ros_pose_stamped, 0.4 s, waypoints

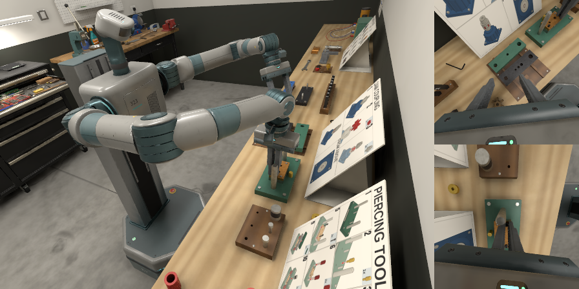R 679 -44 57, 0 0 -100, -99 15 0, 8. L 618 328 128, 37 -27 -89, -57 -82 1, 71. Base. Camera 815 -636 629, -41 70 -59, 89 44 -10
right_pose: {position: {x: 0.6792, y: -0.0436, z: 0.0574}, orientation: {x: 0.653, y: -0.758, z: -0.002, w: 0.000}}
right_gripper: {position: 0.0082}
left_pose: {position: {x: 0.6183, y: 0.3282, z: 0.1284}, orientation: {x: 0.927, y: -0.290, z: 0.225, w: 0.073}}
left_gripper: {position: 0.0709}
base: {forward: 0.0000, left: 0.0000, turn_left: 0.000}

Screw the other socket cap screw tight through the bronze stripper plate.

right_pose: {position: {x: 0.6792, y: -0.0429, z: 0.0580}, orientation: {x: 0.624, y: -0.782, z: -0.001, w: 0.000}}
right_gripper: {position: 0.0181}
left_pose: {position: {x: 0.6185, y: 0.3281, z: 0.1278}, orientation: {x: 0.926, y: -0.293, z: 0.225, w: 0.073}}
base: {forward: 0.0000, left: 0.0001, turn_left: 0.000}
